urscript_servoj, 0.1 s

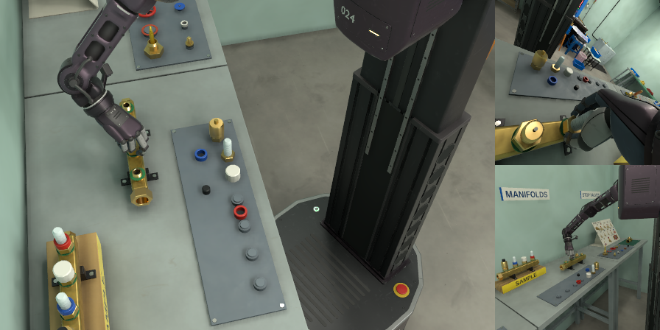R joints 67 39 -120 39 -29 71 45, 454 -293 84, 0 0 -100, -38 93 0, 26, tips 13 19 105, 20 57 106, 5 59 106, -8 33 55, -18 33 50. Torso joints 850. Base. Camera 786 498 1123, -38 -46 -80, -77 63 0
servoj([1.1617, 0.6738, -2.0869, 0.6774, -0.5140, 1.2394, 0.7826])
rq_move(172)
set_thumb([0.013, 0.019, 0.105])
set_index([0.020, 0.057, 0.106])
set_middle([0.005, 0.059, 0.106])
set_ring([-0.008, 0.033, 0.055])
set_little([-0.018, 0.033, 0.050])
set_torso([0.850])
set_base([0.000, 0.000, 0.0000])

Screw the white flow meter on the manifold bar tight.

servoj([1.1586, 0.6797, -2.0828, 0.6820, -0.5080, 1.2294, 0.7937])
rq_move(222)
set_thumb([0.014, 0.032, 0.102])
set_index([0.019, 0.051, 0.104])
set_middle([0.005, 0.053, 0.103])
set_ring([-0.008, 0.034, 0.053])
set_little([-0.018, 0.033, 0.048])
set_base([0.000, 0.000, -0.0001])
